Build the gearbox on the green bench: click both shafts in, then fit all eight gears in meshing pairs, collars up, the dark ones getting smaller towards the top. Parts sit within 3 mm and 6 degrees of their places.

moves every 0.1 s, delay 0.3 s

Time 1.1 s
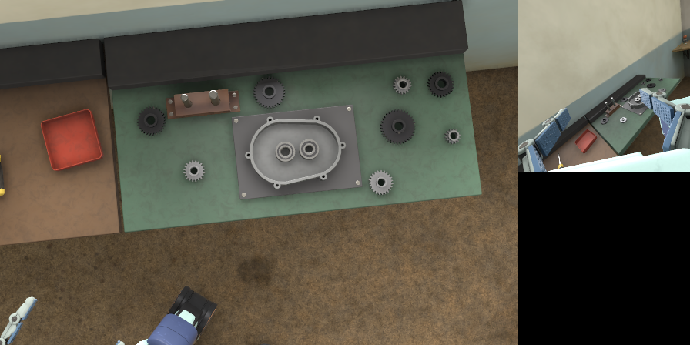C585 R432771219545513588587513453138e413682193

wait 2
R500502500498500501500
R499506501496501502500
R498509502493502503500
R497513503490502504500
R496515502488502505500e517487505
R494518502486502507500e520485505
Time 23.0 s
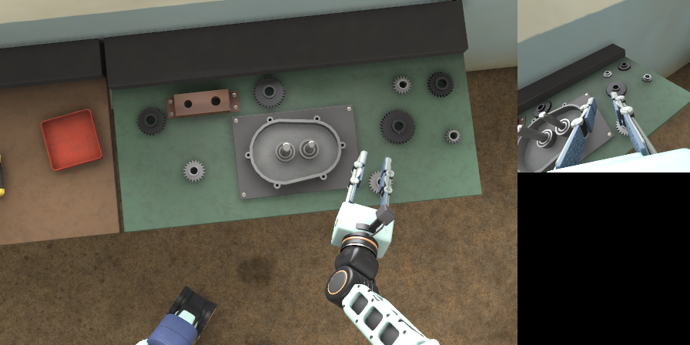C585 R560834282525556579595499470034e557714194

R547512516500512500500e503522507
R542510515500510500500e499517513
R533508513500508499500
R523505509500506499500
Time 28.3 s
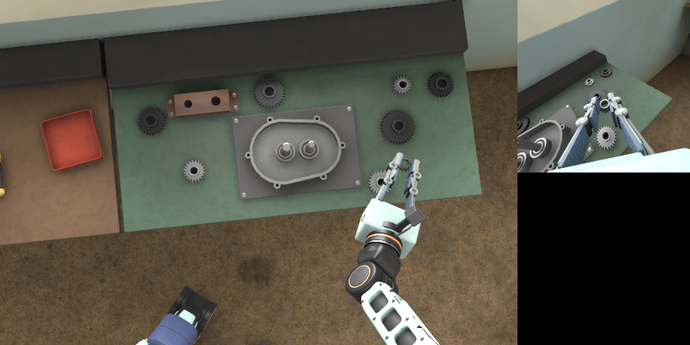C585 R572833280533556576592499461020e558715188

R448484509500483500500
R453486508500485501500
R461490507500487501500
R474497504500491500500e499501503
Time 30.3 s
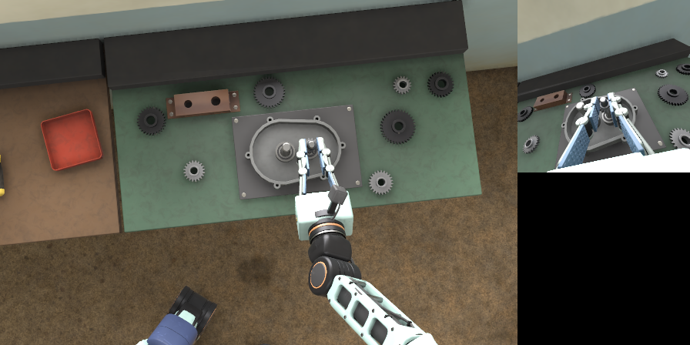C585 R528833289492556583600499510021e558719193

R500506500
hold
hold
R499501499500500500510
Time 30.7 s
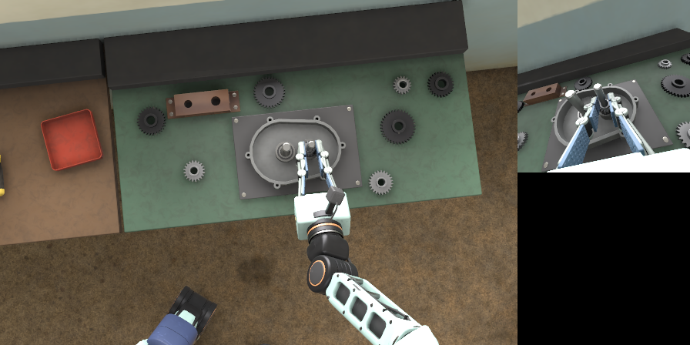C585 R528842289492556582600499510020e560728195

R499501499500500500508
hold
hold
hold
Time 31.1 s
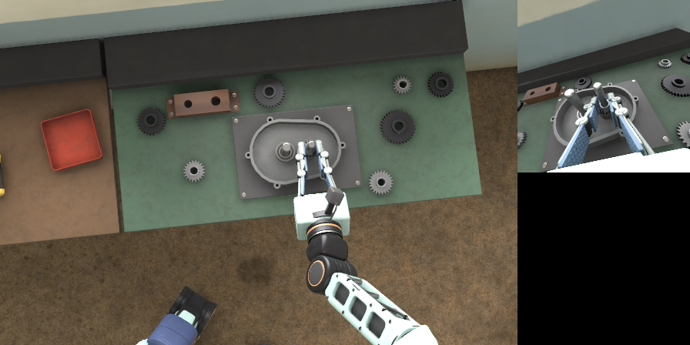C585 R528843289493556583600499510024e560728195

hold
R501497496
R502494491
R504488482
R507484475500502500500e501480481
R516488478500507500500
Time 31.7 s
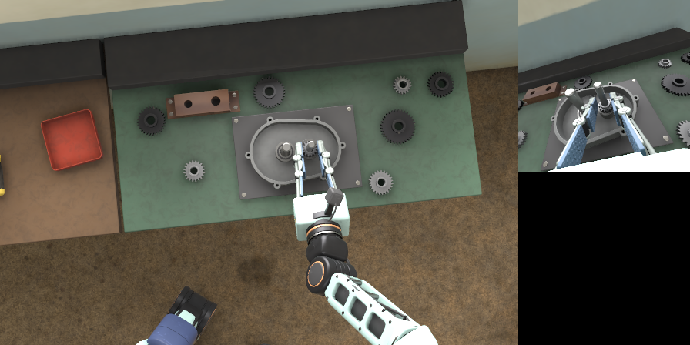C585 R528842288493556583600499510029e560728194

R525496488500512500511
R533504501500515501500
R538508512500517500500
R541509519500517500500
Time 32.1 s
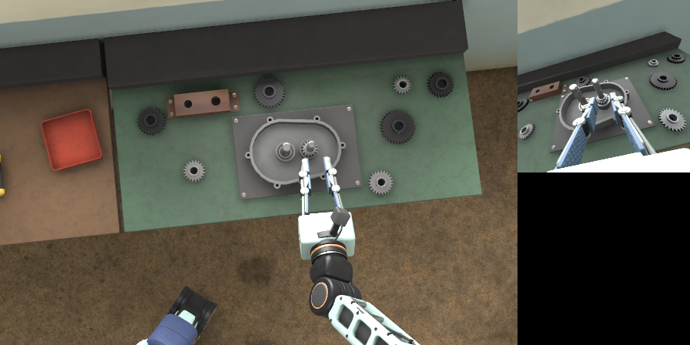C585 R531837279497556583600499505029e560721188

R542509523500517500500e496507521
R542509525500517500500e493507527
R540508527499515500500
R536506526499513500500
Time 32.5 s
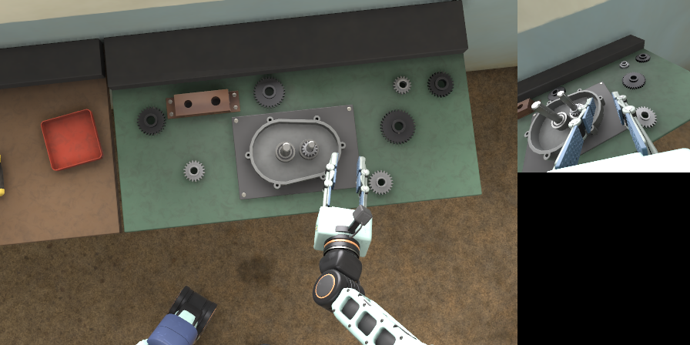C585 R547839283516556581598499481040e560724190

R529504523500510500500
R519503516500507500500
R512501510500504499500
R505500505500502499500
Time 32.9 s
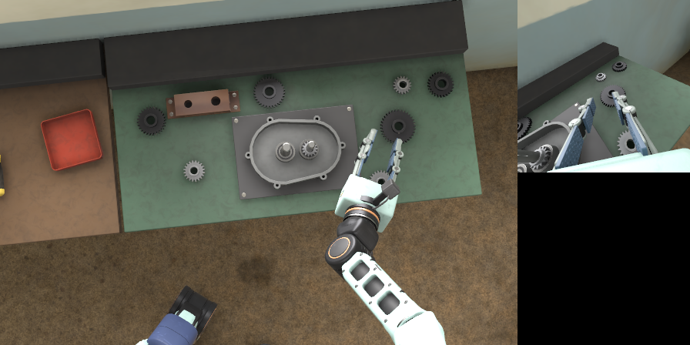C585 R565842294533556576592500460040e558727200

hold
hold
hold
R501503502
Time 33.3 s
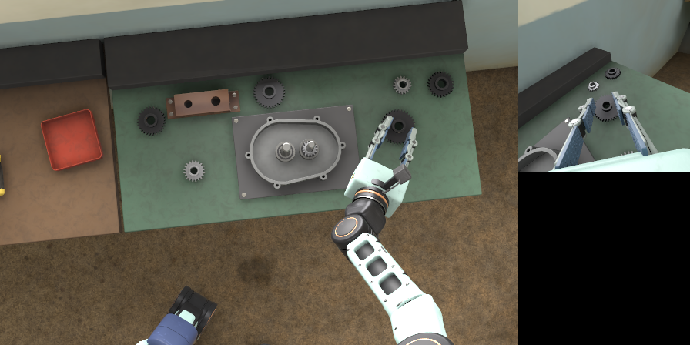C585 R571843299539556573589499454040e556729204

R502506504
R502511505
R502514505
R502513504
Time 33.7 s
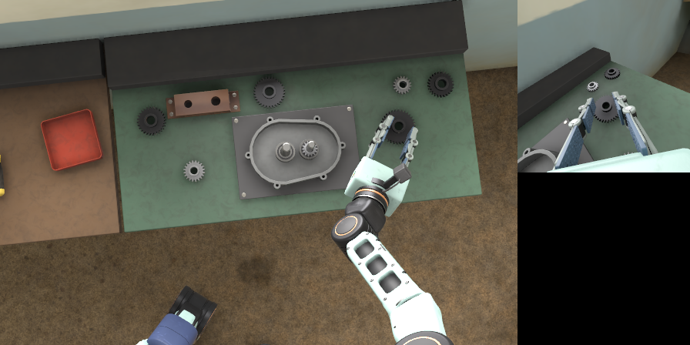C585 R572844299539556573589499454040e556729204

R501509502
R500504500
hold
hold
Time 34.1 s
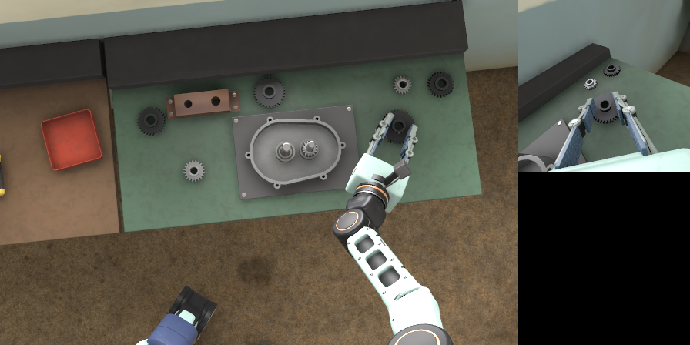C585 R573849301539556573589499454040e556735206

R500500500500500500460
hold
hold
hold
hold
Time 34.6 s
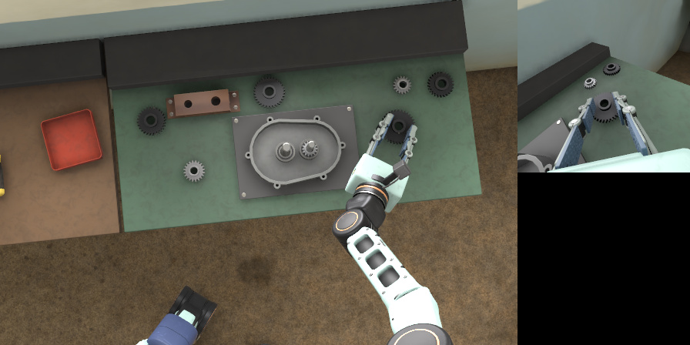C585 R573850301539556573589499454038e556736206

hold
hold
hold
R500494500e498493503
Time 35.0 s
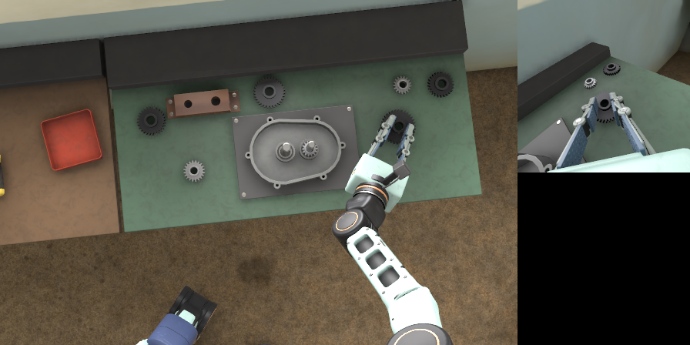C585 R573850301539556573589499454027e556736206

R500488500
R498476500
R493466498500498500500
R485458496500496500500
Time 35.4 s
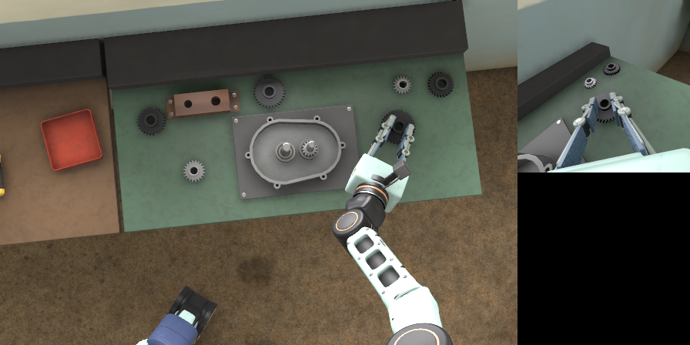C585 R572850301539556573589499454027e556735206

R477456495500493500500
R470458493501491500500e492460487
R465462491501490500500e492465486
R458472490501489500500e495474486
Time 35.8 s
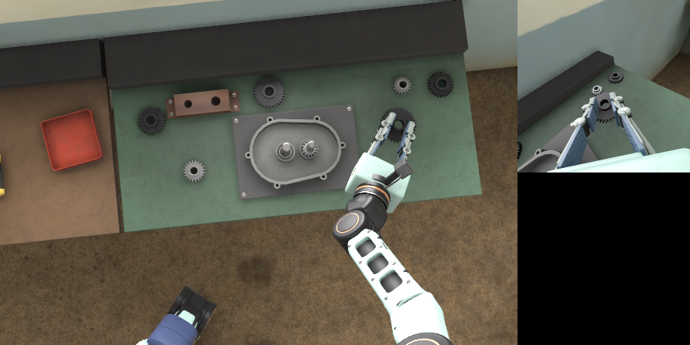C585 R570839300537556574589499455027e555722204

R454481489500487500500
R450490488500485500500
R450496488501485500500
R449499487501486500500
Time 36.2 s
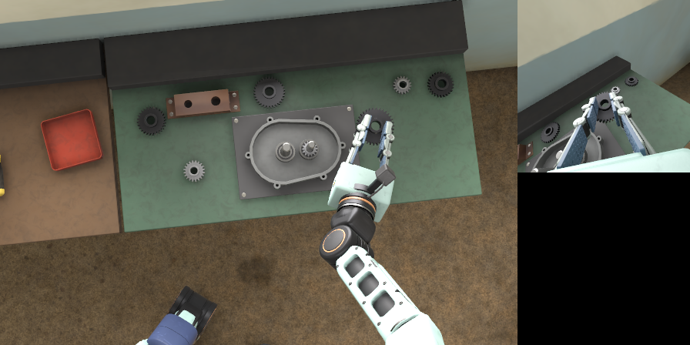C585 R554821297526556579595499469027e552707198

R450500487500486500500e500502500
R457501489500488500500e500502502
R465503491500490501500e501505503
R478506495501493501500
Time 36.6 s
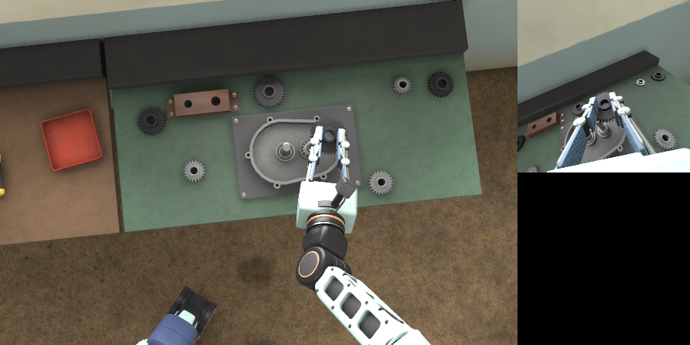C585 R532818291508556582600499490027e552705195

R490508497500496500500
R497505499
hold
R500499500
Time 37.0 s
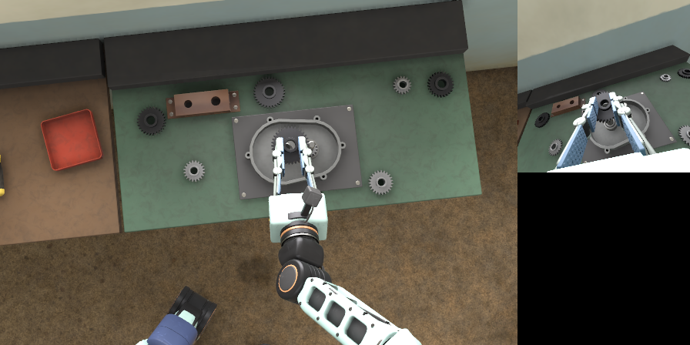C585 R518819288497556583600500504027e552707196

hold
R500500499
R500504499501500500500
R500509499
R500516500
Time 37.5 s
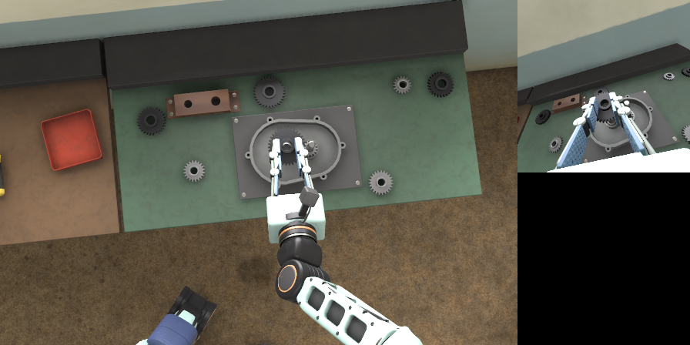C585 R516821288495557582600499507027e553708197

R499521500
R500527500
R500529499e505529508
R500527499e503526508
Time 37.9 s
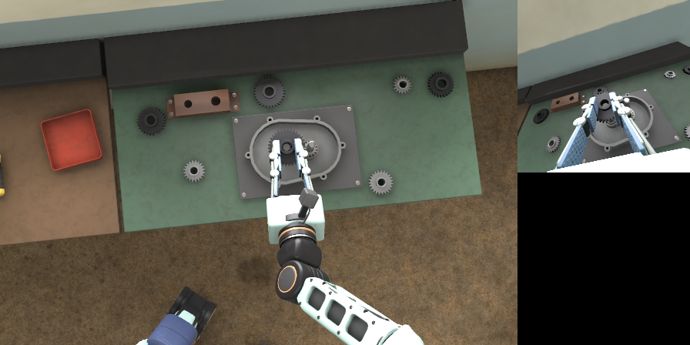C585 R516824288495556583600499507027e555713198

R500522500
R500515500
R500509499
R500504499
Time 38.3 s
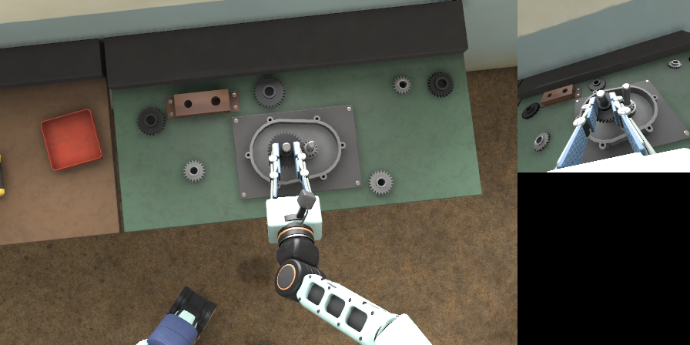C585 R516836288495556583600499507027e557725201

hold
hold
R500502500500500500510
R500502500500500500508
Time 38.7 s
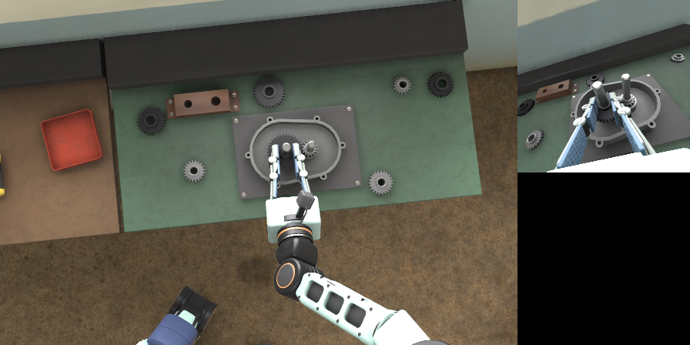C585 R516842288495556583600499507027e558730201

hold
hold
hold
hold
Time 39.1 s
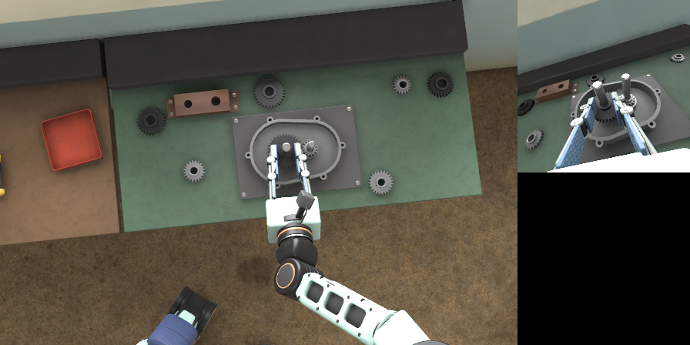C585 R516842288495556583600499507035e558730201

R501498496
R501493492
R501484486
R502476479500501500500
R507471474500502500500
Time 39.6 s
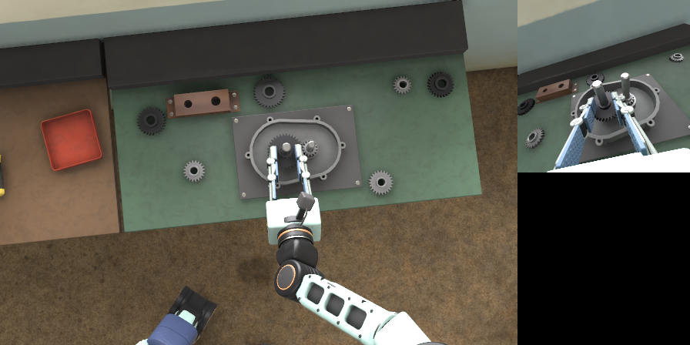C585 R516842287495556583600499507035e558729201

R514470475500504500497e498468474
R527477490501509500500e496474484
R537487507501513500500
R542495521500513500500
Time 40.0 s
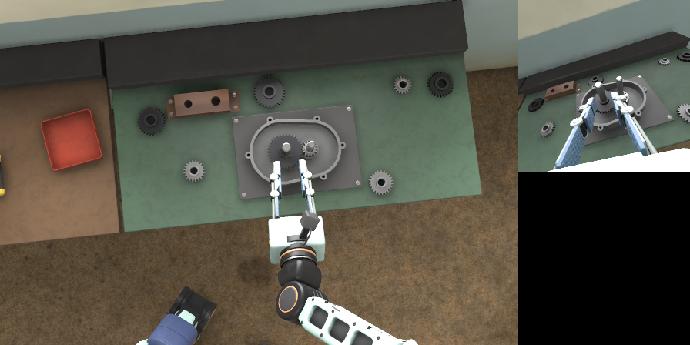C585 R518831277497556583600499504035e558720193

R542498528500511500500
R540500531501510500500
R539502532501510500500e496504518
R539506534500510500500
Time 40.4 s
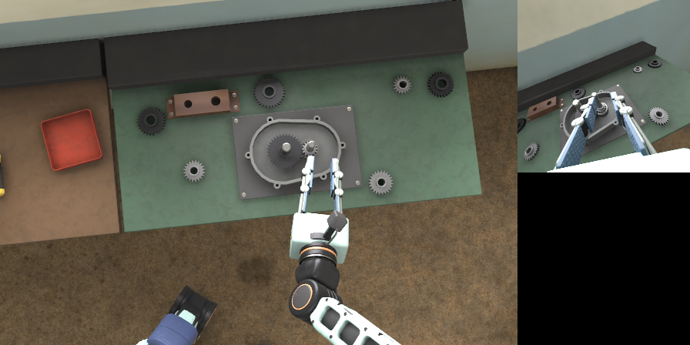C585 R534826281511556582599499487032e557712189

R537510535500509499500
R534514534500508500500
R532517534500507500500
R530521534500507500500e495525526
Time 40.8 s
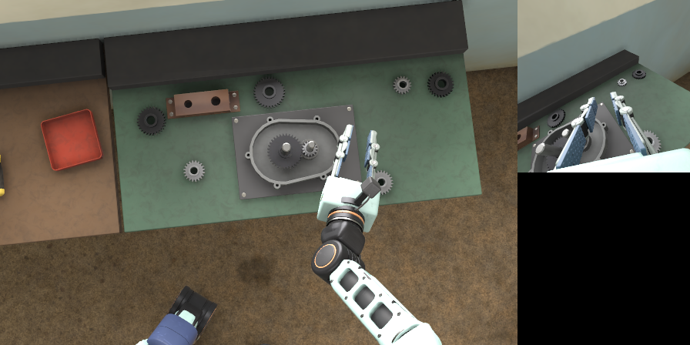C585 R552828295523555580596499473032e555714196

R528524533500506499500e494527526
R524523529500505499500e494528523
R520520523500504500500e494523518
R513514516
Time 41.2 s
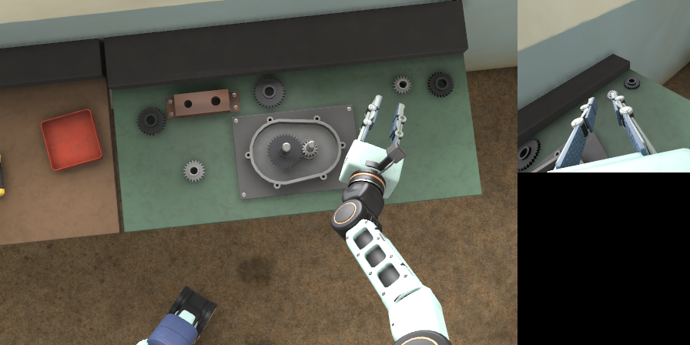C585 R564834308530555578593500464032e554723206

R508509510500501499500
R503504504500501499500
hold
hold
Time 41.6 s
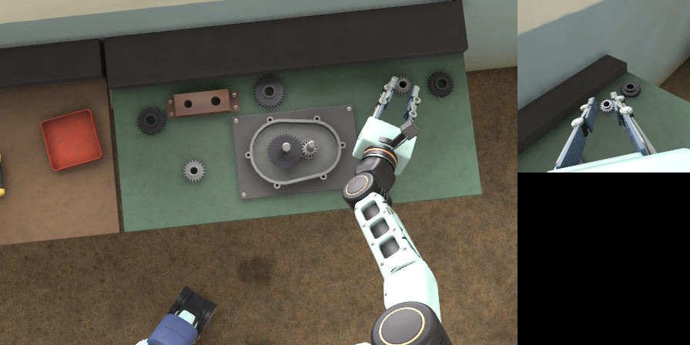C585 R574842319535555576591500459032e552733213

R500503502
R501506504
R502511505
R503514506
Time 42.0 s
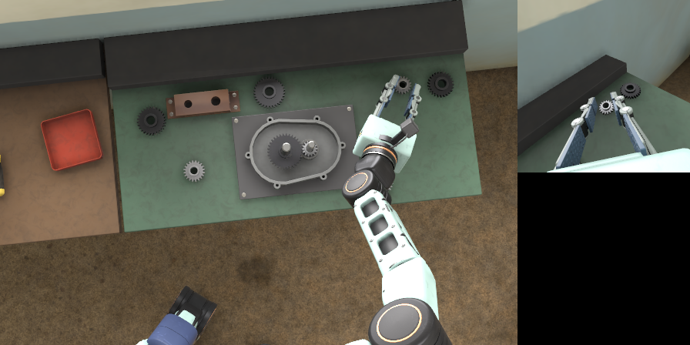C585 R574843320536554576591499458032e552734215

R502513505
R500508502
R500504500
hold
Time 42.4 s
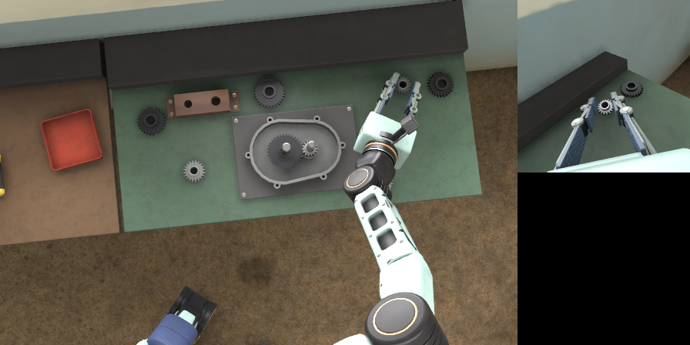C585 R576848322536554576591499458032e551739216

R500500500
R500500500500500500468
hold
hold
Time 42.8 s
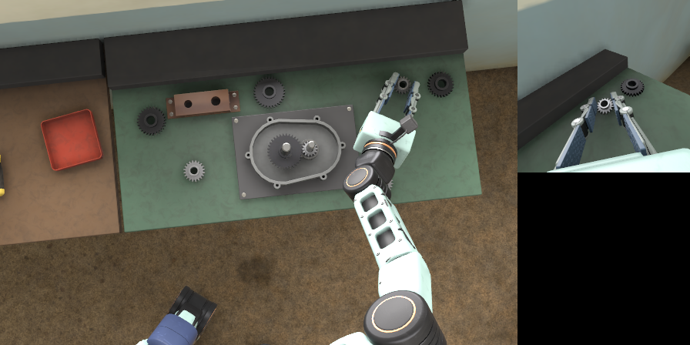C585 R576850322536554576591499458032e551742216

hold
hold
hold
hold
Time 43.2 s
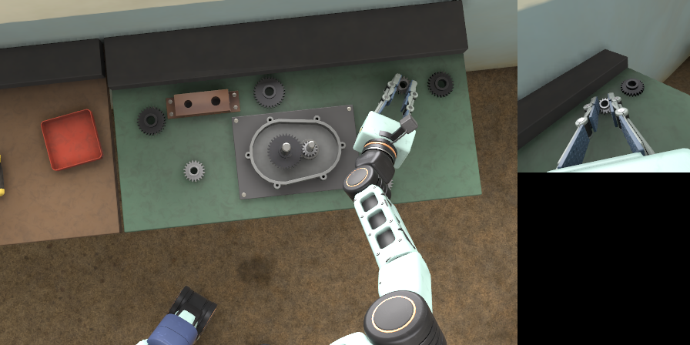C585 R576850322536554576591499458021e551742216

hold
R500495500
R500489499
R499478499
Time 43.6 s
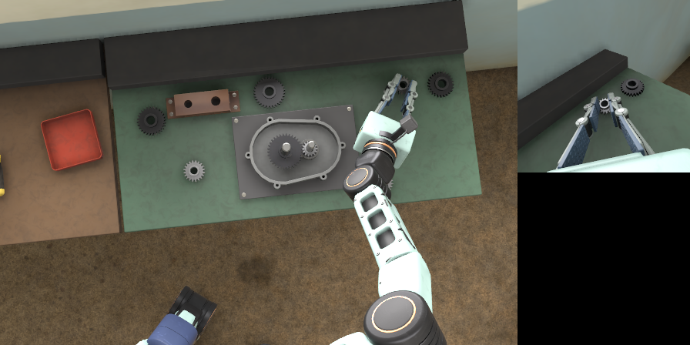C585 R576850322536554576591499458021e551742216

R496470498500499500500
R489466492500496500500e501465491
R479467484500493500500
R470474477500490500500
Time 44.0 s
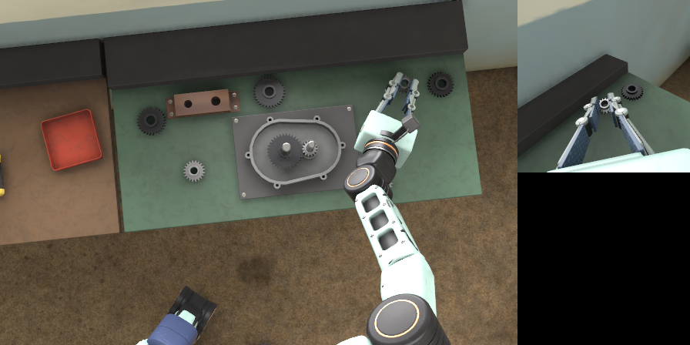C585 R575843322536554576591499458021e552737216

R464483474500488500500
R461486472501487500500
R459486471501486501500
R459486472500486501500e507487472
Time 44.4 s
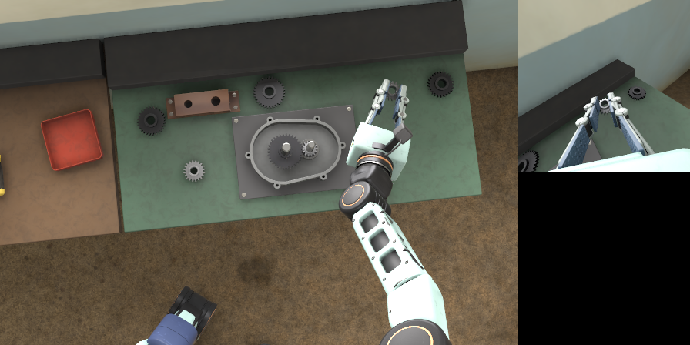C585 R565831314527555579595499469021e553723209

R460486471500486500500e504485475
R460486472500486500500
R462487473500487501500
R466491475500489501500
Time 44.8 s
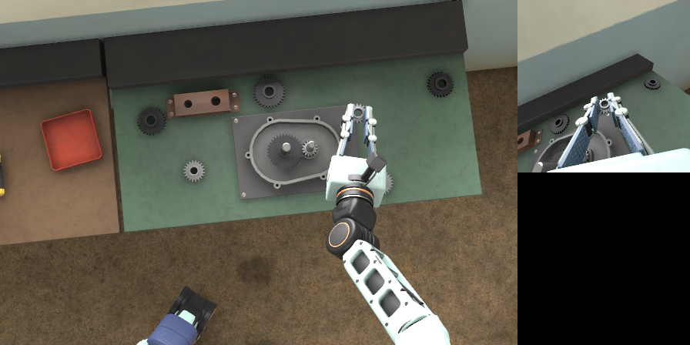C585 R547825302511555583599499488021e556716197

R472494480501490500500
R482501487501493500500
R490505493e502504498
R496504498e500502503
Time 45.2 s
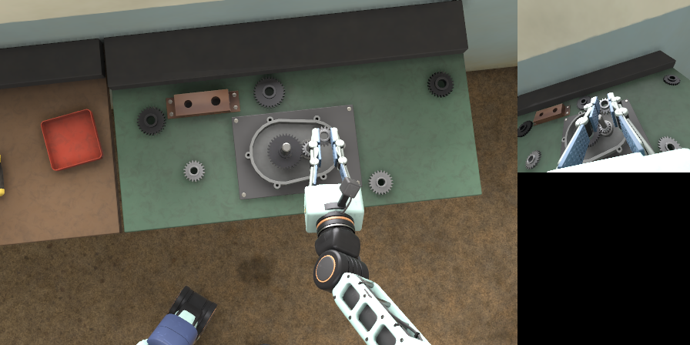C585 R532820291497555584600499505021e557711187

R499502500
hold
hold
R500504500
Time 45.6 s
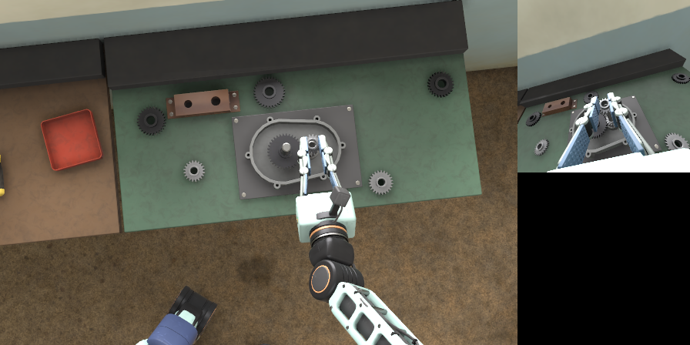C585 R528821289493554584600499509021e558713185

R500510500499500500500
R500517500
R500523500
R500528499
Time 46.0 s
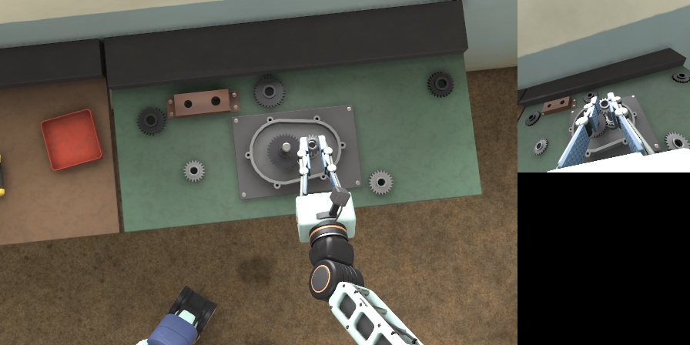C585 R528822289493554584600499509021e558713185

R500529499
R500523499
R500515499
R500507499e500503503
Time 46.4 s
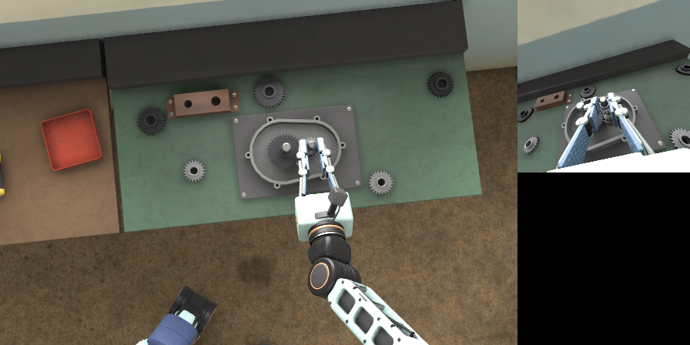C585 R528832289492555583600499509021e561722187

Re499499503
hold
hold
R500502499500500500510
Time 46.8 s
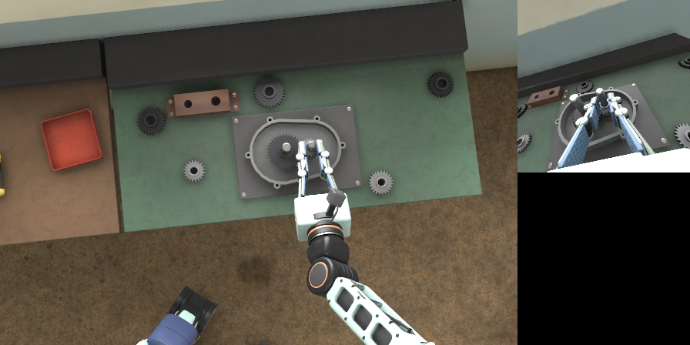C585 R528838289493554584600499509021e562729188

R500502499500500500508
hold
R500501500499500500500
hold
hold
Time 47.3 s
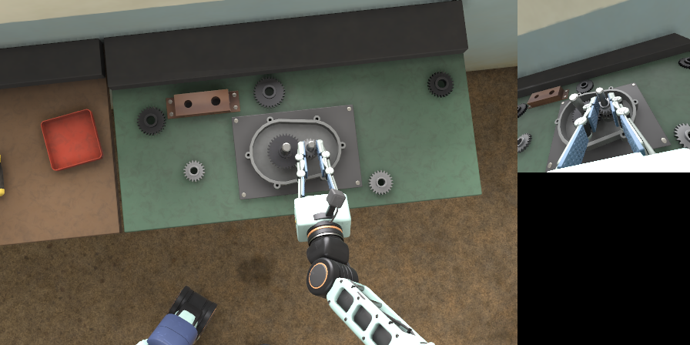C585 R528839289493554584600499509028e562730188

R501498496
R501494490
R502486482
R500478478499501500500
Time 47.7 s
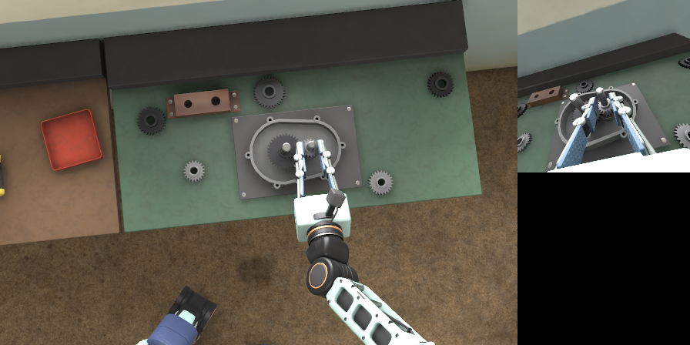C585 R528839289493555583600499510028e562729188

R493469483497504500500e489457499
R485464495495507500511e479445520
R477469513492510501500e466445545
R474479529490512501500e456453562
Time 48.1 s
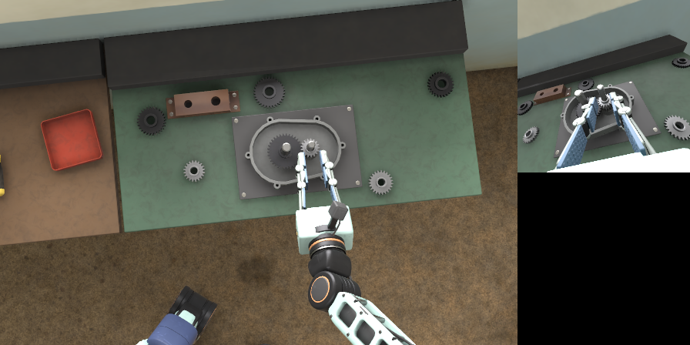C585 R528833282493555583600499509029e562723182

R473492539490513501500e450466568
R474500543490514501500
R477511542490513501500
R480520541491511501500
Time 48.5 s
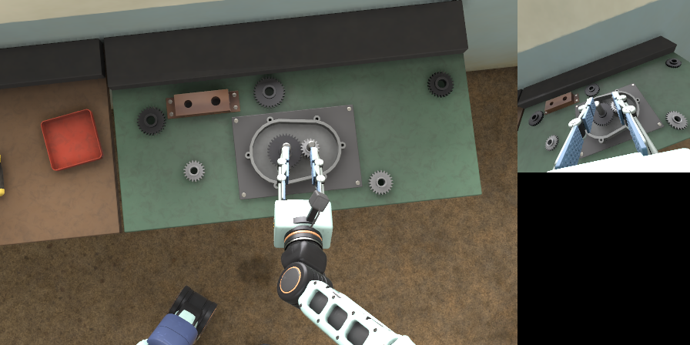C585 R520820286504564577600501495040e549701198

R486530536493509501500
R490537531495508500500
R494536525496506500500
R496532519497504500500
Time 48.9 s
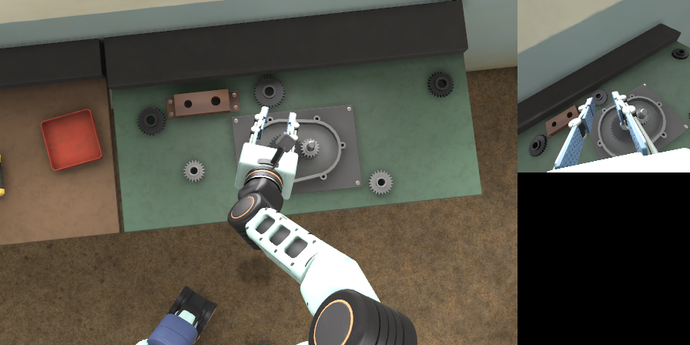C585 R511824305515574566597501477040e529697224

R498522512498503500500
R498513507
R500506503
R501502501
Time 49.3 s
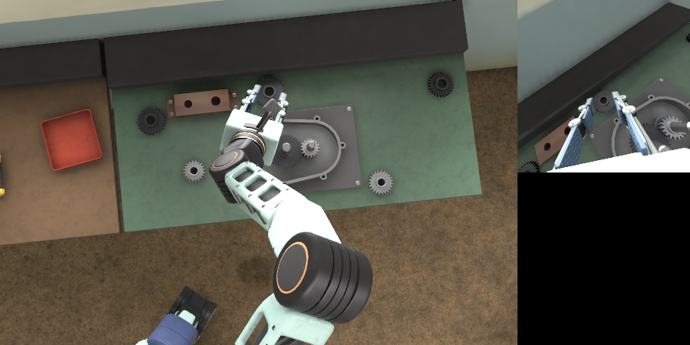C585 R507839317521578559595499468040e520709239

hold
hold
R500502502
R501506504
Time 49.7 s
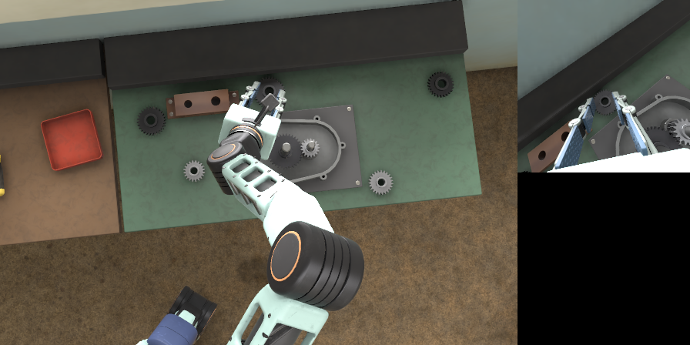C585 R507843319522578558594499467040e519713241

R502511506500501500500
R503514506
R502512504
R501508502
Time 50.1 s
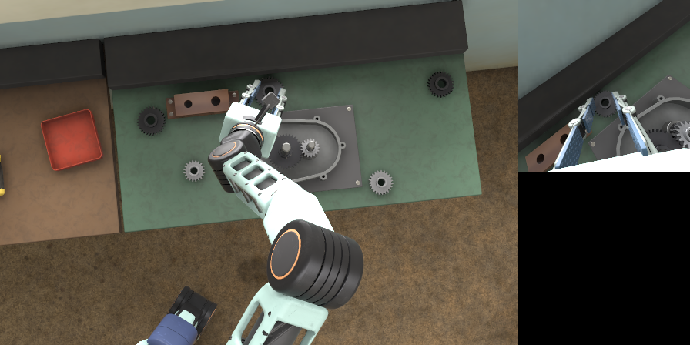C585 R508844320522578558594499466040e519714242

R500504501
R500502500
hold
R500500500500500501460
